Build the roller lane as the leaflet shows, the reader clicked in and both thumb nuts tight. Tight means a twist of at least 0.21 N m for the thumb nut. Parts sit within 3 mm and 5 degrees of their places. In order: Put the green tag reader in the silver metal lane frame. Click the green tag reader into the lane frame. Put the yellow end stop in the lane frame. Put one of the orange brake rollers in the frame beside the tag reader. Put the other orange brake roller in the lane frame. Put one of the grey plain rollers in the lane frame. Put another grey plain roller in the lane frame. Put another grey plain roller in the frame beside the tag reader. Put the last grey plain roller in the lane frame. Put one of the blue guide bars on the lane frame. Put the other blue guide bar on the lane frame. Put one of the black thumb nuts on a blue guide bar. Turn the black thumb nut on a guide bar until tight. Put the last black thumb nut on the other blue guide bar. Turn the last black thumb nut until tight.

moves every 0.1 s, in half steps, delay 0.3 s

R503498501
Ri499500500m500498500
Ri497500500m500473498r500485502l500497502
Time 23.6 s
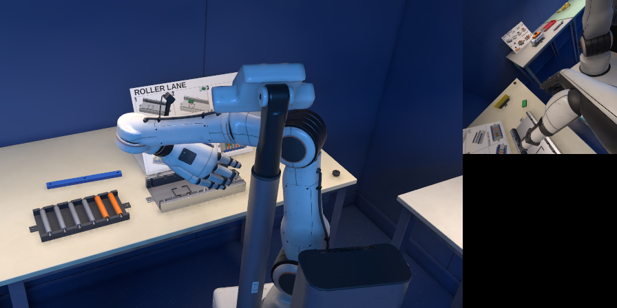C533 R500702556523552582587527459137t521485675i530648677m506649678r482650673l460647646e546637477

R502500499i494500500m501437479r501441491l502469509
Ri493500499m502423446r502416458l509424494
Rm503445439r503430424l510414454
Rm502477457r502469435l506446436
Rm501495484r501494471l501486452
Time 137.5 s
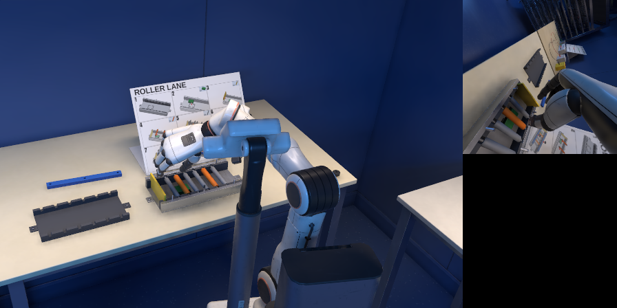C533 R470738584473585544412496453050t520521681i524616682m507568639r486557594l470555585e560674483

Rm502516499
hold
R488498503498508501500t500506501i500494501m500490500
R466498507492522501500t500512501i500488501
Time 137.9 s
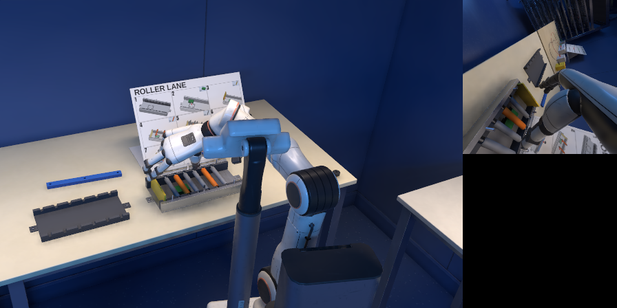C533 R470738584473585544412496453137t522485676i533648677m509644678r486557594l470555585e560674483

R449498508488530503500t500516501i500487500m500488500
R440496507489534505500t499513500i500489500m500490500
R440496507489536505500t499512500i500489500m500488500
R442496508490534507500t500513500i500487500m500488500
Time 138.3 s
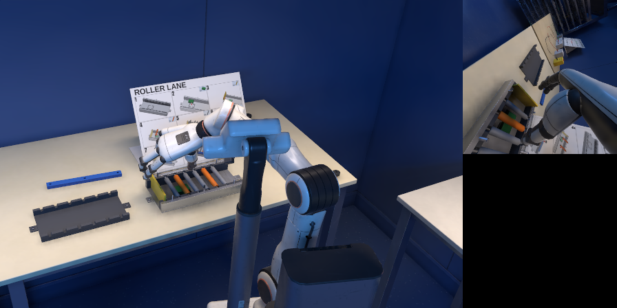C533 R465738585477587543407494463123t522494677i534639678m509638678r486557594l470555585e560674484

R442496508490534507500t500513500i500489500m500488500
R441496509490534507500t500511500i500488500m500488500
R442496508492534506500t500510500i500488500m500488500
R442496508492534506500t500509500i500488500m500488500
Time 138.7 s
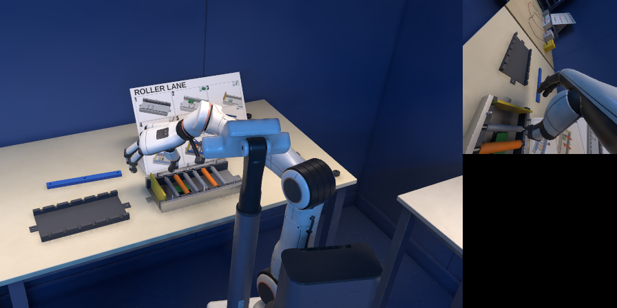C533 R453738587486591539401489490092t521511677i534623678m509624678r486557594l470555585e558674488

R441494509490534507500t500509500i500488500m500488500
R441494511490534507500t500509500i500488500m500488500
R443496510492534506500t500509500i500488500m500488500
R443496510492534506500t500510500i500495500m500495500
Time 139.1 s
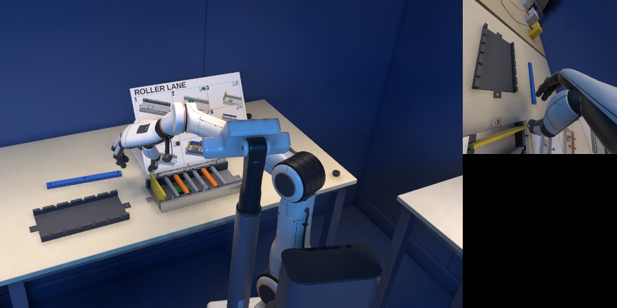C533 R440737589493594534402487518064t521523677i534608678m509608678r486557594l470555585e553674494

R441496511490534507500t500499500m500499500
R441496511489536505500t500503499i500497499m500497499r500500499l500500499
R443496510491536504500t500501500i500497500m500498500r499500500l500501500
R443496510491534504500t500505500m500498500l500500501
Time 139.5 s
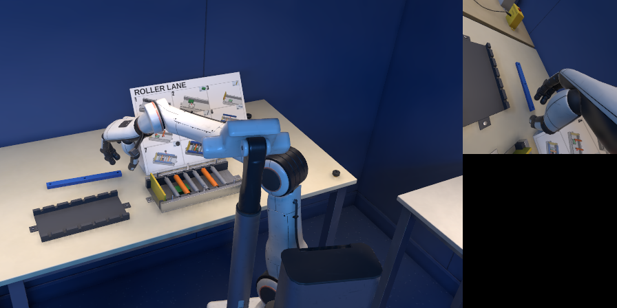C533 R427737591498597526411486544041t521535677i534597678m509596678r486557594l470555585e544675501

R443496510489534505500t500504500r500500501l500500501
R446498511491534504500i500498500m500498500r501500500l500500499
R444496512491534504500t501506499i500496499m500496499r500501497l501500497
R444498512489534505500t500501500i500501500m500501500r500501500l501500500
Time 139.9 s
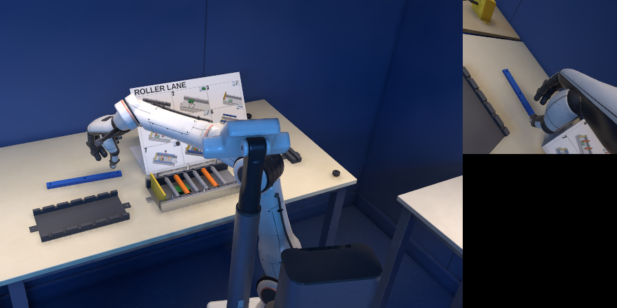C533 R414737593501599516427490567037t521536677i534594678m509594678r485557594l470556585e531679508

R448504510491532504500i500502500m500502500r500500501
R451512509491530504500
R463526506493522503500
R479544503496512502500
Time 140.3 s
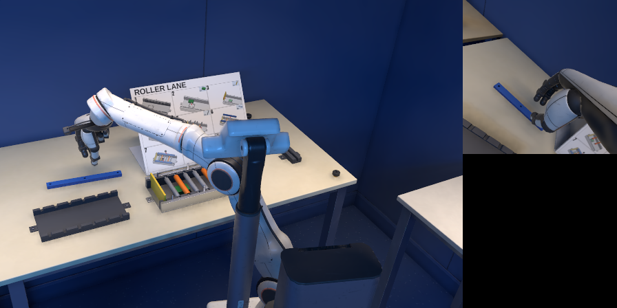C533 R402737595501600507447495585031t522540676i534593678m509593677r486558593l470556584e515687515

R494552501
R502550499
R504538498
R504516498
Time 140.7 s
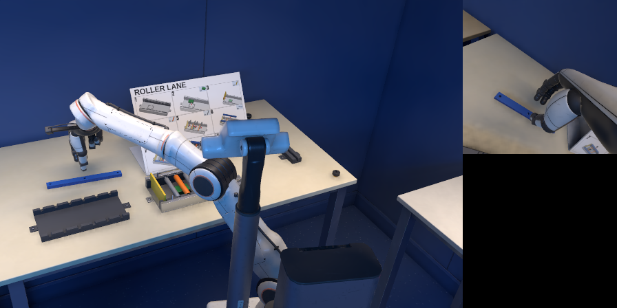C533 R395743596500600502460498592034t522539676i534594678m509595678r486557594l470555585e503696520

hold
R502496499500502500500
hold
hold
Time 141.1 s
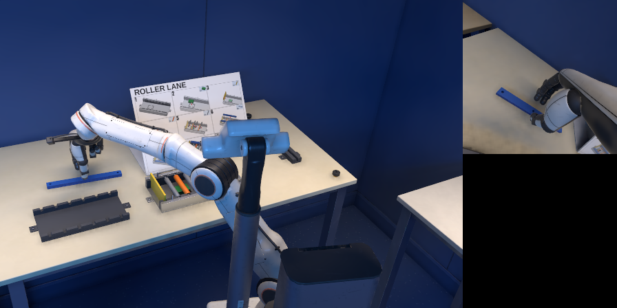C533 R395751596500600502460498592034t522539676i534594678m509595678r486557594l470555585e504695519

R506510499
R508526499499498503500
R506532499
R504526500
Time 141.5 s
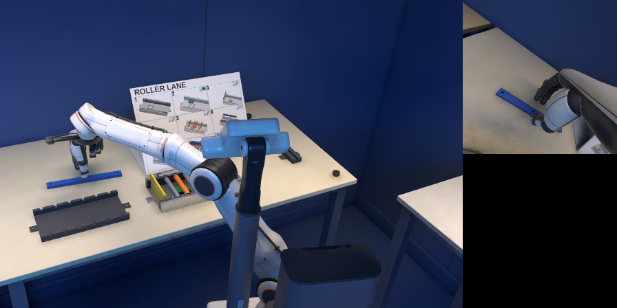C533 R394751596500600502461498592034t522539676i534594678m509595678r486557594l470555585e504695519

R502516499
hold
hold
Rt500502500i500498500m500498500
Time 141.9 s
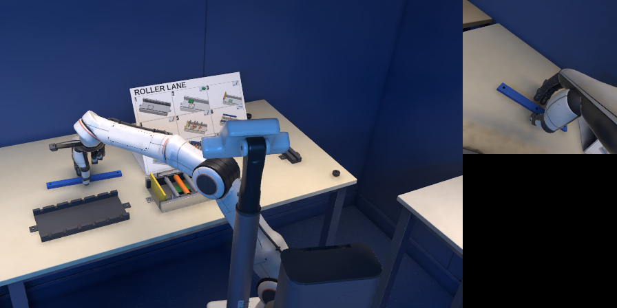C533 R395758596499600501460498592034t521539676i534594678m509595678r486557594l470555585e505694519

Rt500504500i500495500m500496500
Rm500496500
Rt500504500i500495500m500495500
Rt500504500i500495500m500495500
Ri500495500m500495500
Rt500504500i500495500m500495500
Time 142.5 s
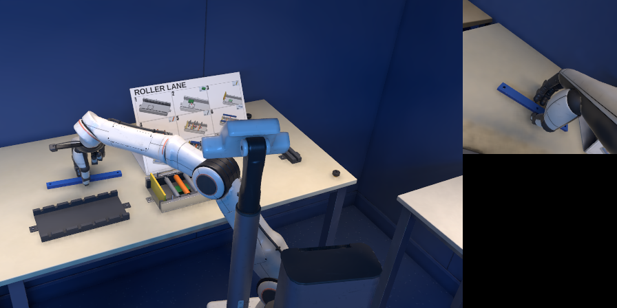C533 R395758596499600501460499592029t521541676i534591678m509592678r486557594l470555585e505694519

Rt500504500i500498500m500495500
Rt500501500m500499500
Rt500507498i499497499m500498499r500500498l500500499
Rt501512496i499494498m500496497r500500496l500500496
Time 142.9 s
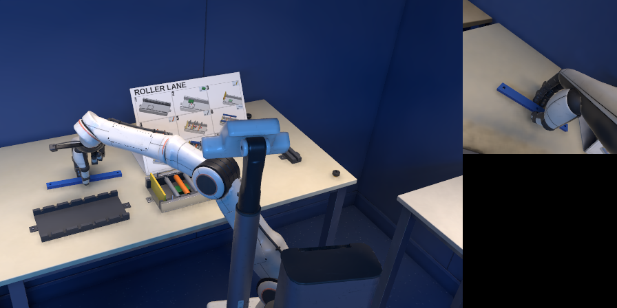C533 R395758596499600501460499592020t521544677i534585678m509585678r486557594l470555585e505694519

Rt501516495i499493497m499494497r500500496l501500496
Rr500500496l501501496
Ri499492497m499493497r500500496l501501496
Ri498492498r500500496
Rr500501496l500501497
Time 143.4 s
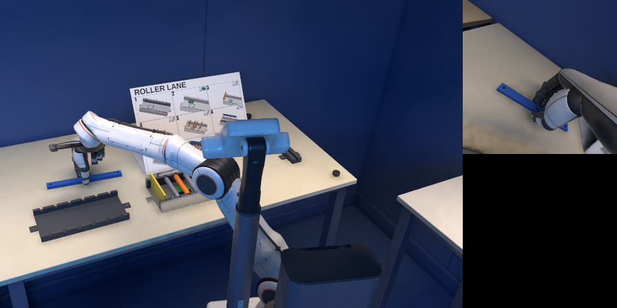C533 R395758596499600501460499592017t521546676i534584678m509584677r486557590l470556581e505694519

Rr499501496l500501497
hold
R504494498r499501496l500501497
R504486498
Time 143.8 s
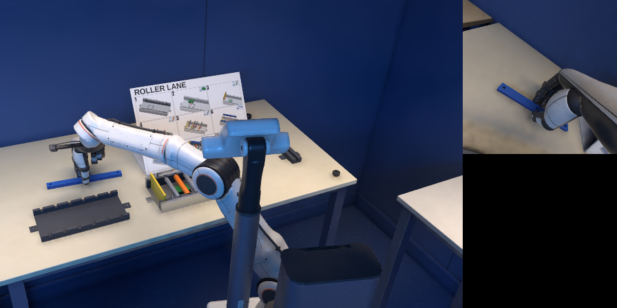C533 R395758596499600501460499592017t521546676i534584678m509584677r486557586l470557578e505694519

R502470499
R502460499r500502498l500501499
R502470499
hold
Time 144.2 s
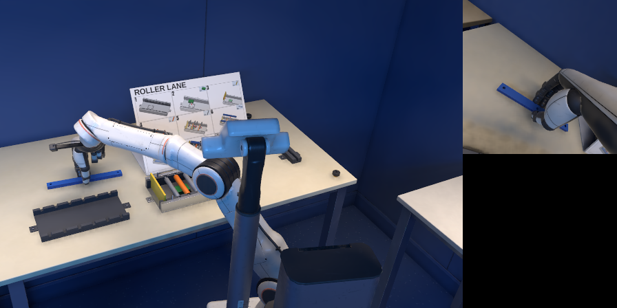C533 R395757596499600501460499592017t521546676i533584678m509584677r486558581l469558574e506694519

hold
hold
hold
hold
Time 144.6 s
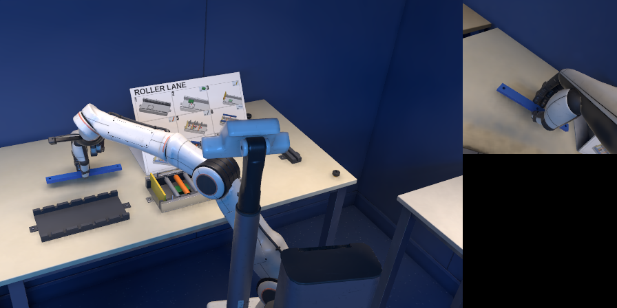C533 R395752596499600501460498592017t521546676i533584678m509584677r486560580l469559573e505694519

R503496497
hold
hold
R502496499
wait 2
R502494499
R502486499e498490501
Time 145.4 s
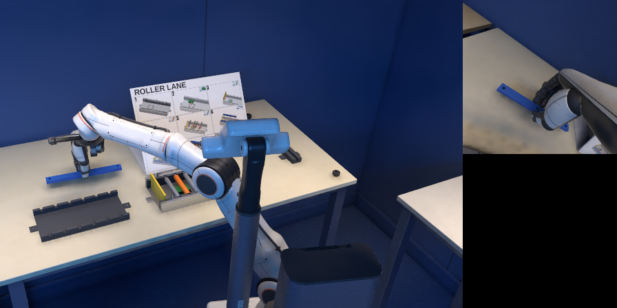C533 R395752596499600501460498592017t521546676i533584678m509584677r486560580l469559573e505694519

R504472498e498474501
R504458498e498464501
R502450499e496462502
R501448497e496462502
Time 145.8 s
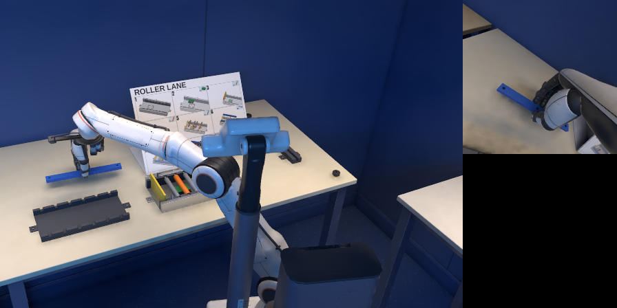C533 R395751596499600501460498592017t521546676i533584678m509584677r486560580l469559573e505693519

R503454497e498462501
R504458498e498464501
R502460499e498464501
R502460499e496464502
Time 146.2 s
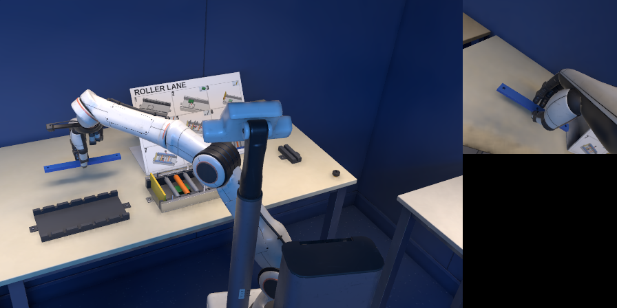C533 R395740596499600501460498592017t521546676i533584678m509584677r486560580l469559573e505685519

R502458499e496464502
R502460499e498462501
R504458498e498462501
R504460498e498462501
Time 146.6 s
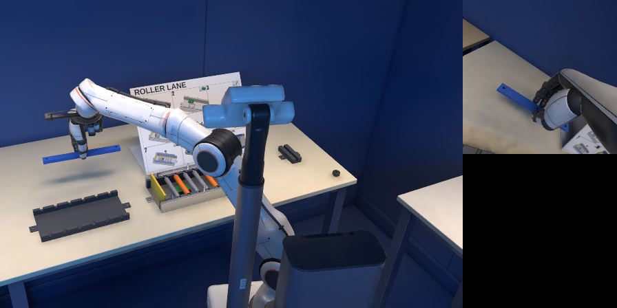C533 R395731596499600501460498592017t521546676i533584678m509584677r486560580l469559573e505676519

R502458499e498462501
R502456499e498460501
R503458497e498462501
R503464497e498462501
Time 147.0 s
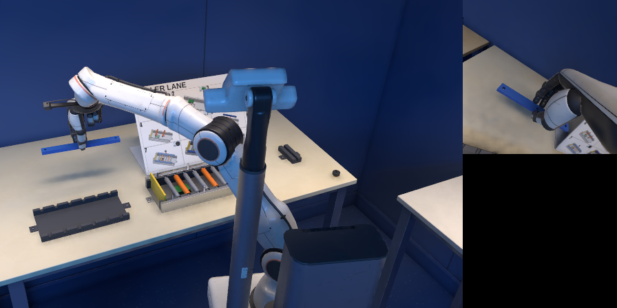C533 R395723596499600501460498592017t521546676i533584678m509584677r486560580l469559573e505668519

R502478499e498466501
R502488499
R504496498
hold
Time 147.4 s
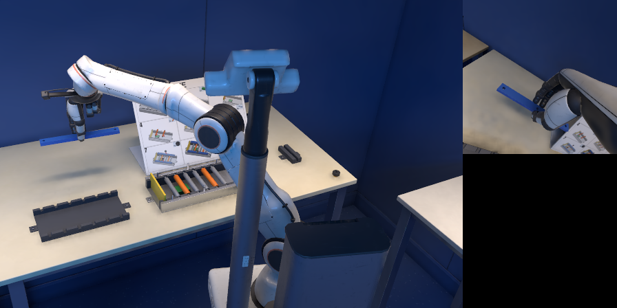C533 R395715596499600501460498592017t521546676i533584678m509584677r486560580l469559573e505659519

hold
hold
R526506471500498500500
R551514442
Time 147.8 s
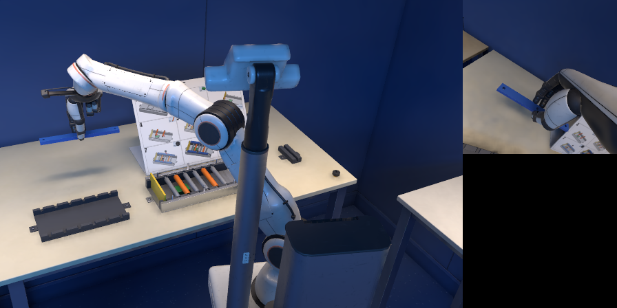C533 R395715596499600501460498592017t521546676i533584678m508584677r486560580l469559573e505656519

R565516425501498502500
R566518422500498500500
R565522425499498498500
R565520425499496498500
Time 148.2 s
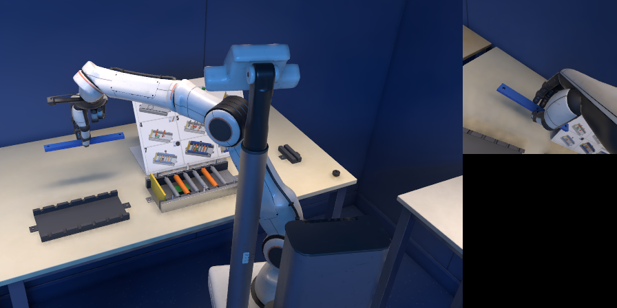C533 R402717588499600502459498591017t521546676i533584678m508584677r486560580l469559573e512651515

R567520424
R565520425498498496500
R563520426498498496500
R562520428497496499500
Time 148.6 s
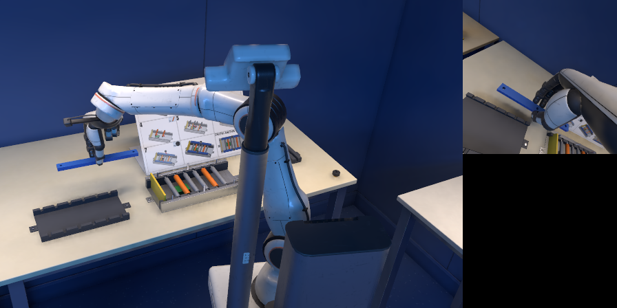C533 R416722572498600502457497590017t521546676i533584678m508584677r486560580l469559573e528641504

R564520428
R565520425498498496500
R562520428498496496500
R562520428
